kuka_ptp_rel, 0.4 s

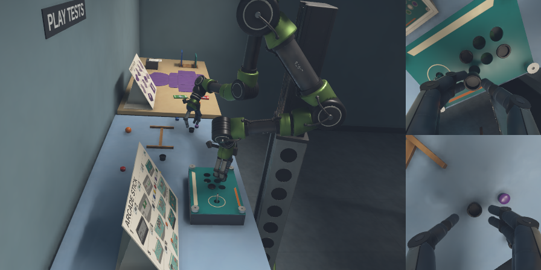R joints 46 -5 88 39 -94 73, 354 -402 55, 1 0 -100, -50 -86 -1, 52, tips 0 -35 145, 12 35 146, -12 34 147. L joints 2 -50 126 36 -92 64, 115 157 125, 0 1 -100, -34 -94 -1, 24, tips 0 21 145, 12 -19 146, -12 -21 146. Torso joints 844. Base. Camera 79 1187 820, 11 -88 -46, -98 -17 8

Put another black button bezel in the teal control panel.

R: PTP_REL {A1 -0.02, A2 -0.04, A3 0.07, A4 0.00, A5 0.00, A6 0.02}
R: GRIP(52.6)
L: PTP_REL {A1 -0.54, A2 -0.36, A3 0.12, A4 -0.07, A5 0.40, A6 -0.12}
L: GRIP(9.9)
